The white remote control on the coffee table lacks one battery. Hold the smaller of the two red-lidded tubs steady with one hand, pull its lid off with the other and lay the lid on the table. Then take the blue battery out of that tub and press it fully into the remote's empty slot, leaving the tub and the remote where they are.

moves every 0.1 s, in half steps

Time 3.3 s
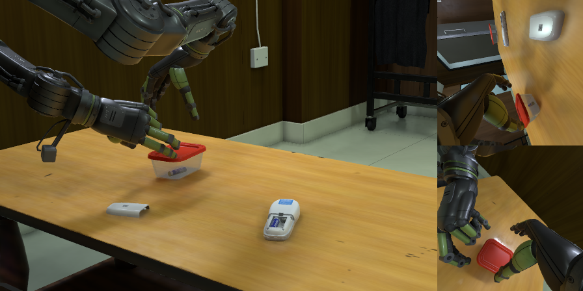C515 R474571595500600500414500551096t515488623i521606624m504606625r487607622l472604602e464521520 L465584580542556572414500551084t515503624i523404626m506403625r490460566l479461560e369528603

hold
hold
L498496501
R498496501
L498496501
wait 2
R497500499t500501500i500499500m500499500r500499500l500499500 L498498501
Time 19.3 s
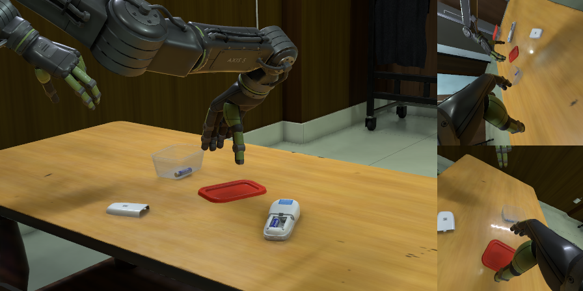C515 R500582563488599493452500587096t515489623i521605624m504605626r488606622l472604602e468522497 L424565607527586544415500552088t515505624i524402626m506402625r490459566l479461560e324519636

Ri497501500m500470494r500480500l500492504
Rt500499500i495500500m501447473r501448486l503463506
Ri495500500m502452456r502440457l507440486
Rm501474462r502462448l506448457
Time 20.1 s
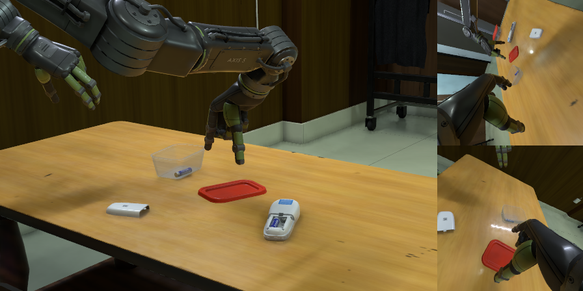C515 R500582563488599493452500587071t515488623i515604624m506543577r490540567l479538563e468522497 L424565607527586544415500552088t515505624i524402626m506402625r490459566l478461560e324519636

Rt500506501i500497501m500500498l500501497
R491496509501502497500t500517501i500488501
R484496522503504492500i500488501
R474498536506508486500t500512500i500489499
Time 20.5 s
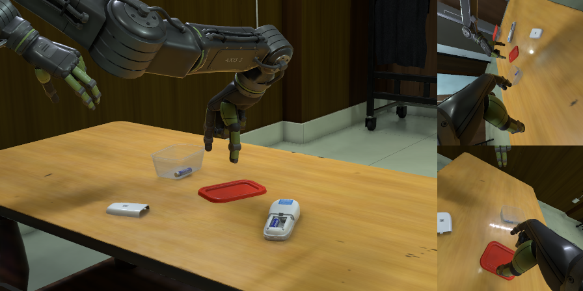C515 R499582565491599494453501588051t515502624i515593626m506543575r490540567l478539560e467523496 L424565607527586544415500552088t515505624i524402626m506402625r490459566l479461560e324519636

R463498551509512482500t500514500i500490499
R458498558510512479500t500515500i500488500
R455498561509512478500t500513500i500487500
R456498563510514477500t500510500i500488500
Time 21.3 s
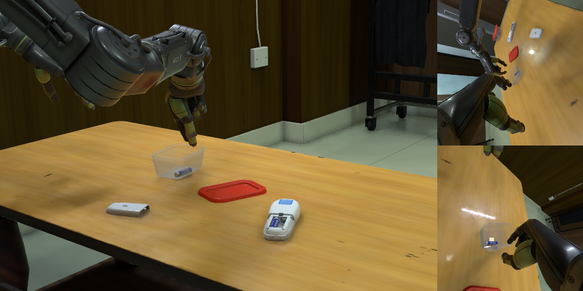C515 R483582592524597506471501596011t515528624i515564625m506543575r490540567l478539560e458533496 L424565607527586544415500552088t515505624i524402626m506402625r490459566l479461560e324519636

R477498534507506487500t500501500i500498500
R487498518504504491500t500503499i500497499
Rt501510497i501490497m500500498r500500498l501500498
R499498498500500500500t500499500i499500500m500500501r500500501l501500500
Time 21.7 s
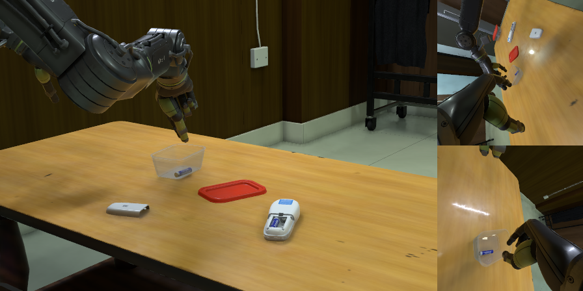C515 R480582597530595508474500597003t515533623i516559624m506543573r490540565l478539559e456535498 L424565607527586544415500552088t515505624i524402626m506402625r490459566l479461560e324519636

Rt500505499i500496499m500500499r500500499l501500500
Rt499497502i499504502m500500501r500500501l500500501
Rt500503500i500498500
R500500500499504503500t500497501i500504501
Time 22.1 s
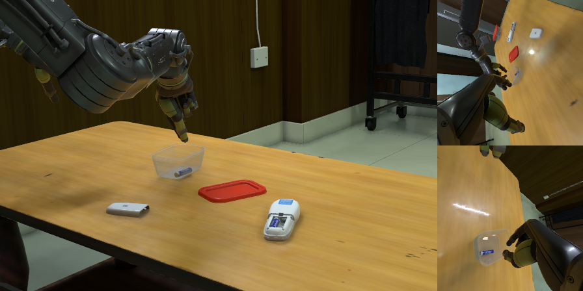C515 R480583597530595508475500597001t515534624i516558625m506543574r490540566l478539559e456535498 L424565607527586544415500552088t515505624i524402626m506402625r490459566l479461560e324519636

R500506500499510507500t500498501i500502501
R500514500498518514500
R500524500496528522500
R500530500497530524500
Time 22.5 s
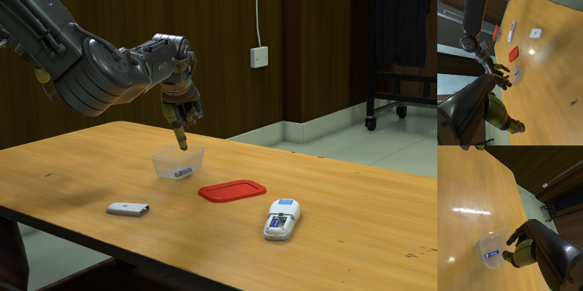C515 R480587597517598502491500600005t515532625i516561626m506543574r490540566l478539559e454537500 L424565607527586544415500552088t515505624i524402626m506402625r490459566l479461560e324519636

R500534500498524519500
R501534497498514510500
R501530497
R503524496500502500500
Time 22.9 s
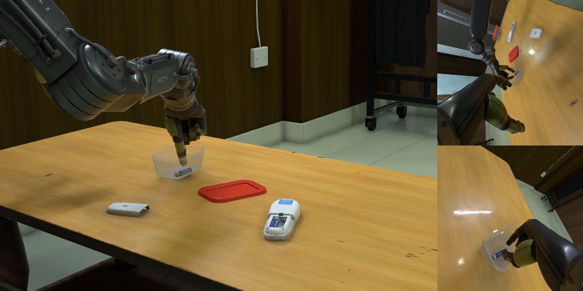C515 R480595596510599500500500600005t515532625i516561626m506543574r490540566l478539559e451539502 L424565607527586544415500552088t515505624i524402626m506402625r490459566l479461560e324519636

R501516497
R499506498
hold
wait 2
R500498500
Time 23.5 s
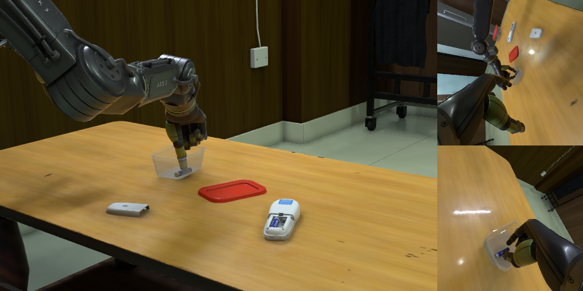C515 R480596596510599500500500600005t515532625i516561626m506543574r490540566l478539559e451539502 L424565607527586544415500552088t515505624i524402626m506402625r490459566l479461560e324519636

R500500500
R498502501
R497502499
R499502498
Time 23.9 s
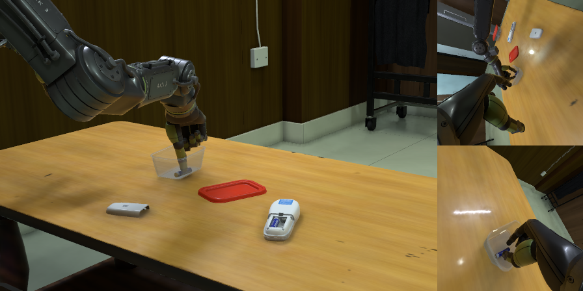C515 R480597596510599500500500600005t515532625i516561626m506543574r490540566l478539559e451539503 L424565607527586544415500552088t515505624i524402626m506402625r490459566l478461560e324519636

R499504498
R500498500
hold
hold
hold
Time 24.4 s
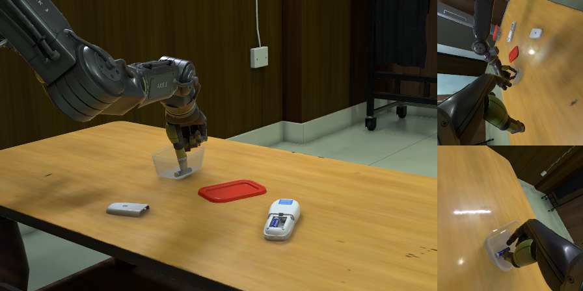C515 R480597596510599500500500600005t515532625i516561626m506543574r490540566l478539559e451539503 L424565607527586544415500552088t515505624i524402626m506402625r490459566l478461560e324519636

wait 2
R496498502
R496500505
R494498510t500500499
R494498514
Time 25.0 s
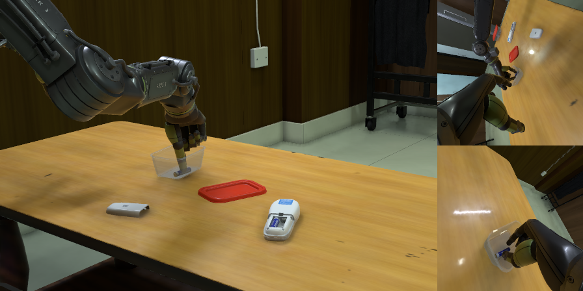C515 R480597597510599500500500600006t515532624i516561626m506543574r490540566l478539559e450540504 L424565607527586544415500552088t515505624i524402626m506402625r490459566l479461560e324519636

R497494508
R504492498
R503496494t500500501
R503504496
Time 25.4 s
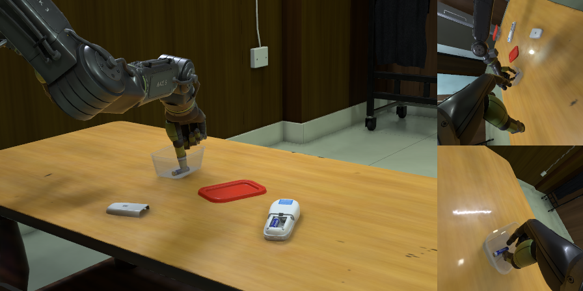C515 R480597598510599500500500600005t515532624i516561626m506543574r490540566l478539559e450539504 L424565607527586544415500552088t515505624i524402626m506402625r490459566l479461560e324519636

R497504504
R492498511
R490496516
R492492515
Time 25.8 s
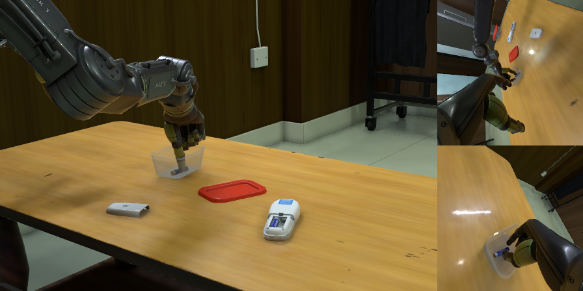C515 R479598600510599500500500600005t515532625i516561626m506543574r490540566l478539559e450540506 L424565607527586544415500552088t515505624i524402626m506402625r490459566l479461560e324519636

R494474505
R495458496
R500454487
R502458483
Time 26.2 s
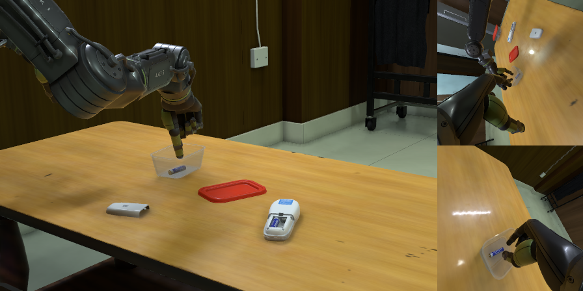C515 R478590600511599500500500600005t515532625i516561626m506543574r490540566l478539559e451539504 L424565607527586544415500552088t515505624i524402626m506402625r490459566l479461560e324519636

R503474487
hold
hold
hold
R497498499500492504500t500497500i499503500
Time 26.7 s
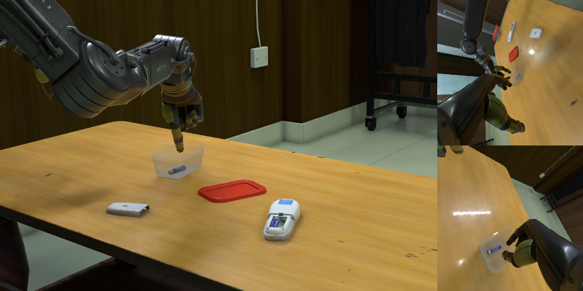C515 R479587598511599500500500600005t515532625i516561626m506543574r490540566l478539559e452538503 L424565607527586544415500552088t515505624i524402626m506402625r490459566l478461560e324519636

R496502497499484507500
R495508496498476510500
R494516497499472512500
R495524498500476509500
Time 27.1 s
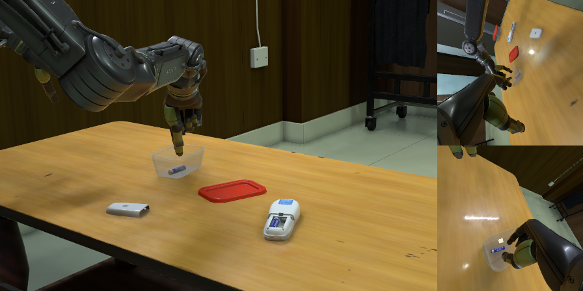C515 R478590598503600500484500599009t515529625i515564626m506543574r490540566l478539559e455536505 L424565607527586544415500552088t515505624i524402626m506402625r490459566l479461560e324519636

R495532498499484507500
R496532497
R497528499
R497518499
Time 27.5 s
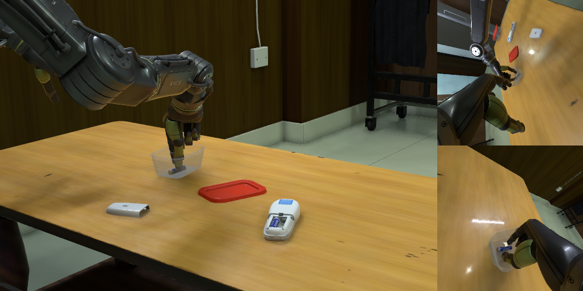C515 R477597597500600500477500597009t515529625i515564626m506543574r490540566l478539559e454536508 L424565607527586544415500552088t515505624i524402626m506402625r490459566l479461560e324519636

R500508500
R500504500
hold
hold
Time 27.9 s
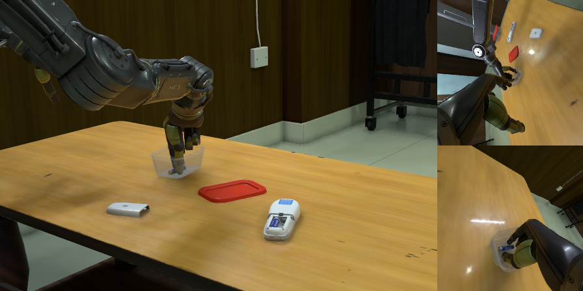C515 R477599598500600500477500597009t515529625i515564626m506543574r490540566l478539559e453537509 L424565607527586544415500552088t515505624i524402626m506402625r490459566l479461560e324519636

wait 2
R499500498
R499502498
R497502499
R498502501
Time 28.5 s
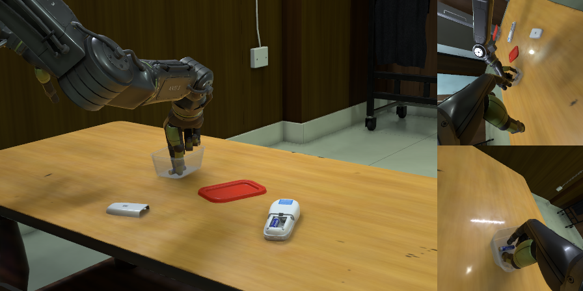C515 R477599597500600500477500597009t515529625i515563626m506543574r490540566l478539559e453537509 L424565607527586544415500552088t515505624i524402626m506402625r490459566l478461560e324519636

R500498500
R499498498i500501500
Rt500501500
hold
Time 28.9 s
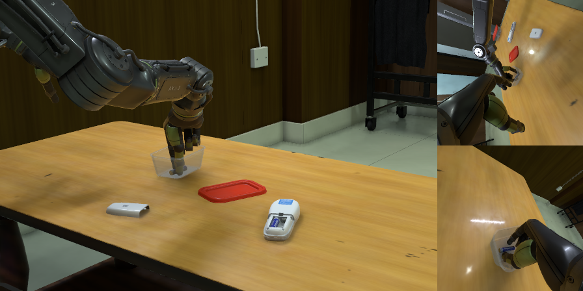C515 R477599597500600500477500597010t515529625i515564626m506543574r490540566l478539559e453537509 L424565607527586544415500552088t515505624i524402626m506402625r490459566l479461560e324519636

hold
hold
Rt501503499i500498500
Rt500507500i500495500
R500496500t500506500i500495500
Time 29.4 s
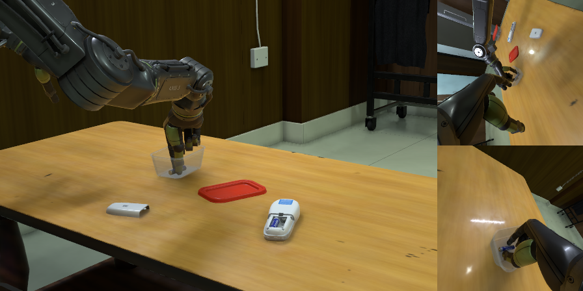C515 R477599597500600500477500597004t515533625i515561626m506543574r490540566l478539559e453537509 L424565607527586544415500552088t515505624i524402626m506402625r490459566l479461560e324519636

Rt500505500i501494500
Rt500505500i501494500
Rt500502499i500497499
Rt500503499m500500499r500500499l501500499
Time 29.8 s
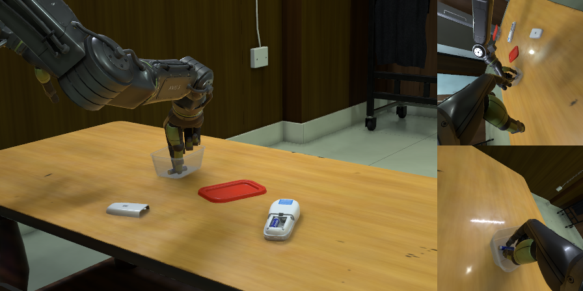C515 R477599598500600500477500597000t515536625i516558626m506543574r490540566l478539559e453537509 L424565607527586544415500552088t515505624i524402626m506402625r490459566l479461560e324519636

Rm500500498r500500498
Rt500504499i500497499l500500498
Rm500500498
Rr500501499
Rt501503499
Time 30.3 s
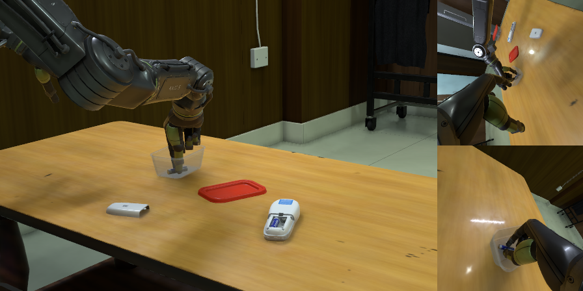C515 R477599597500600500477500597000t515537624i516557625m507544571r490540563l478539557e453537509 L424565607527586544415500552088t515505624i524402626m506402625r490459566l479461560e324519636

hold
hold
R499498503
R502498508
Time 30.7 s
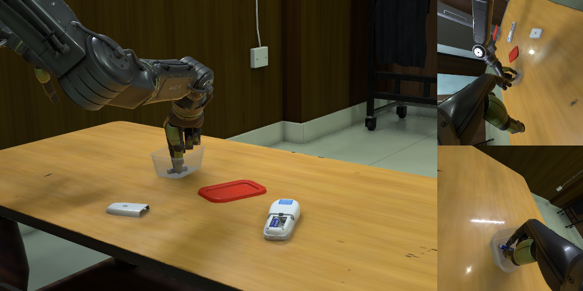C515 R477599598500600500477500597000t515537624i516557625m507544571r490541563l478539557e453537509 L424565607527586544415500552088t515505624i524402626m506402625r490459566l478461560e324519636

R505498509
R504498507
hold
hold
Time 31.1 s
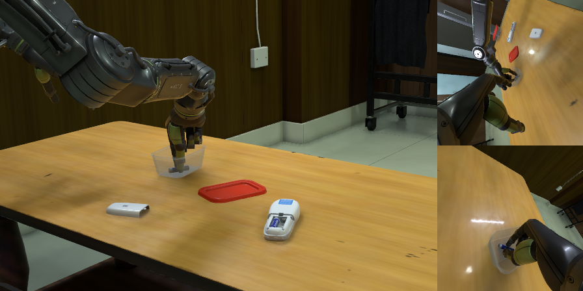C515 R478599599500600500477500597000t516537624i516557625m507544571r490541563l478539557e453536511 L424565607527586544415500552088t515505624i524402626m506402625r490459566l479461560e324519636

R500498500
hold
Rt499502500i500498500
R500496500t500501500i500499500
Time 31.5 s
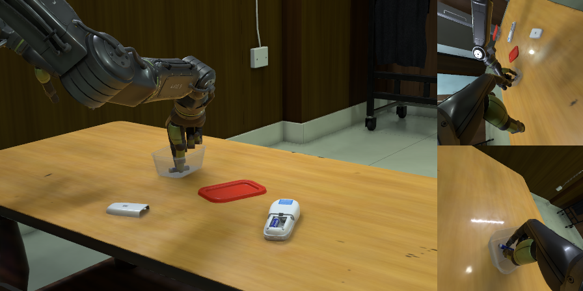C515 R478599599500600500477500597000t515536625i516557626m507543571r490541563l478539557e453536511 L424565607527586544415500552088t515505624i524402626m506402625r490459566l479461560e324519636

R500494500t500499500i500501500
R499482498t500497500i499503500
R499470498t500495500i499505500
R499458498500502500500t500484500i499516500m500500501r500500501l500500501
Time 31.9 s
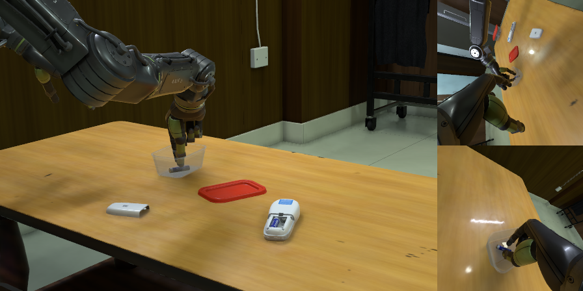C515 R478595599500600500477500597005t515532625i515561626m507543571r490541563l478539557e454536510 L424565607527586544415500552088t515505624i524402626m506402625r490459566l479461560e324519636

R500450500500506500500t500480500i500520500m500500502r500500502l500500502
R499456498499518498500
R499470498497530495500m500500502l501500501
R499482498496540493500r500500501
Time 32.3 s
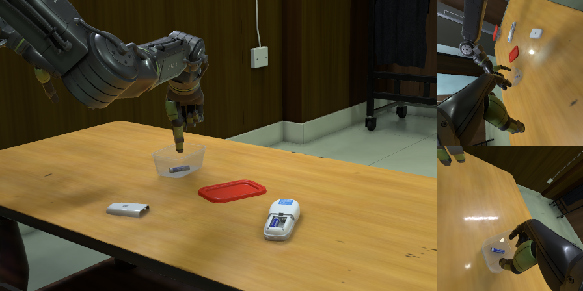C515 R478587599503600498494502600032t515514625i515580626m507543574r490541565l479539559e455535506 L424565607527586544415500552088t515505624i524402626m506402625r490459566l479461560e324519636

R499490498497548490500
R499490498497552490500
R498492496496552493500
R501492497495552491500
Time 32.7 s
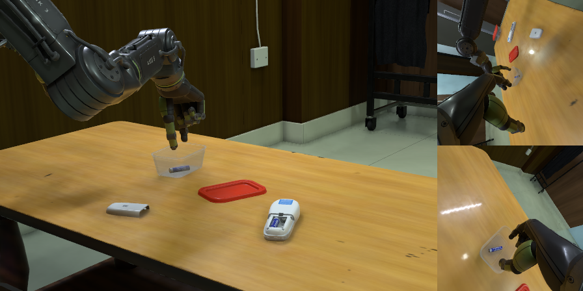C515 R479585598507600494533503594033t515514625i515580626m507543574r490541566l479539559e450540505 L424565607527586544415500552088t515505624i524402626m506402625r490459566l479461560e324519636

R501492497497554490500
R501492497497554490500
R501492497495552491500
R502492499495550491500
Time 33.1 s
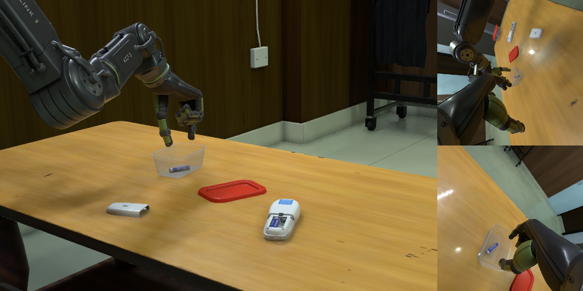C515 R479584598510599488568502574033t515514625i515580626m507543574r490541566l479539559e442544510 L424565607527586544415500552088t515505624i524402626m506402625r490459566l478461560e324519636

R501494497495546491500
R499494498496536493500
R500494500497524495500
R502496499498512496500
